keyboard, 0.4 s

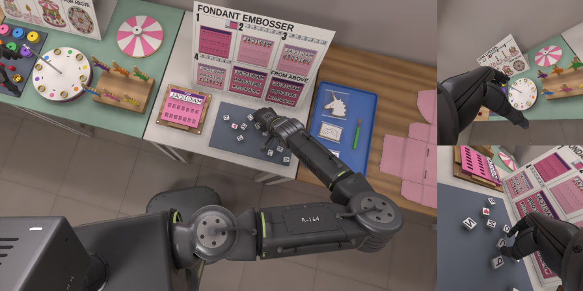R 131 864 249, 0 100 0, -49 0 87, 12, tips 12 22 105, 13 57 105, 5 36 62, -8 34 56, -18 33 50. L -499 559 291, 0 100 0, 17 0 -99, 81, tips 13 10 103, 18 -89 104, 3 -90 105, -11 -90 102, -24 -88 86. Base. Camera 909, -1 98 20, 100 1 0

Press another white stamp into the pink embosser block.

R> f10 w1 x1
